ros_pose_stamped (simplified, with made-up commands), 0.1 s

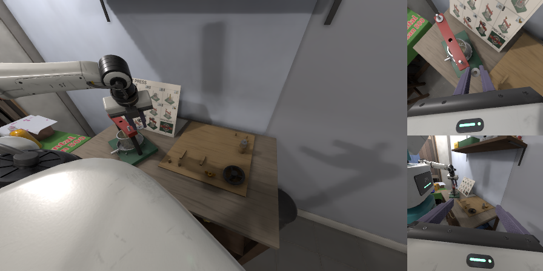R 375 -294 410, 22 96 -18, 97 -23 -6, 128. L 277 554 216, 15 41 -90, 94 -33 0, 27. Base. Head 43 41. Camera 131 57 552, 55 51 -66, 68 -73 0
right_pose: {position: {x: 0.3755, y: -0.2943, z: 0.4101}, orientation: {x: -0.616, y: -0.461, z: -0.485, w: 0.415}}
right_gripper: {position: 0.1280}
left_pose: {position: {x: 0.2773, y: 0.5535, z: 0.2162}, orientation: {x: -0.796, y: -0.562, z: -0.182, w: 0.128}}
left_gripper: {position: 0.0268}
base: {forward: 0.0000, left: 0.0000, turn_left: 0.000}
head: {pan: 0.752, tilt: 0.721}

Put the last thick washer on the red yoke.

right_pose: {position: {x: 0.3757, y: -0.2943, z: 0.4100}, orientation: {x: -0.617, y: -0.461, z: -0.485, w: 0.415}}
left_pose: {position: {x: 0.2561, y: 0.5939, z: 0.2365}, orientation: {x: -0.798, y: -0.559, z: -0.182, w: 0.130}}
left_gripper: {position: 0.0223}
head: {pan: 0.750, tilt: 0.721}
